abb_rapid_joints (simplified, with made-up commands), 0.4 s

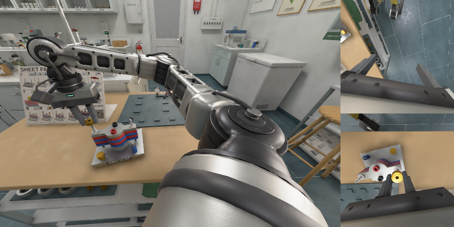R joints 96 44 -80 94 -85 104 -83, 466 -212 964, 0 0 -100, 72 69 0, 28. L joints 136 40 -99 82 124 -115 46, 407 224 1171, 0 0 -100, 0 100 0, 110. Torso joints 323. Base. Head -62 36. Camera 81 -77 1212, 38 -71 -59, -88 -47 0
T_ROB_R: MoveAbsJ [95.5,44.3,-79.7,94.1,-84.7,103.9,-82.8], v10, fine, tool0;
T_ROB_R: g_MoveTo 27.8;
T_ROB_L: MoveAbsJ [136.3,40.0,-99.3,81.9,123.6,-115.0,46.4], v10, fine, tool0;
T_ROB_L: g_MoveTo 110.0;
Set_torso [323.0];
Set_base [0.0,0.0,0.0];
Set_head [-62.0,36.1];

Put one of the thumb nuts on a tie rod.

T_ROB_R: MoveAbsJ [93.4,44.8,-80.5,95.2,-86.2,101.8,-82.7], v50, fine, tool0;
T_ROB_R: g_MoveTo 0.0;
